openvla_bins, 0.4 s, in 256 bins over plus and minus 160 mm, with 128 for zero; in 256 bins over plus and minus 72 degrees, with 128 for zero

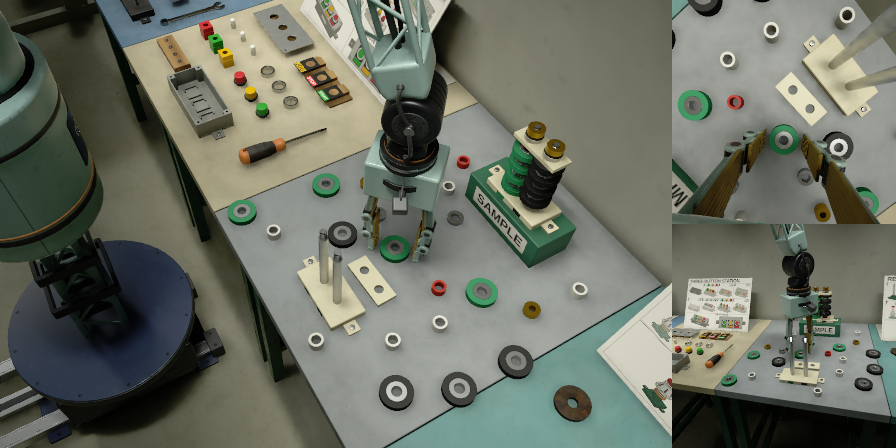R 110 35 1147, 0 59 80, -95 -26 19, 70. Camera 970, 0 -59 -81

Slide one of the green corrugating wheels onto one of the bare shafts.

128 128 128 128 128 128 67
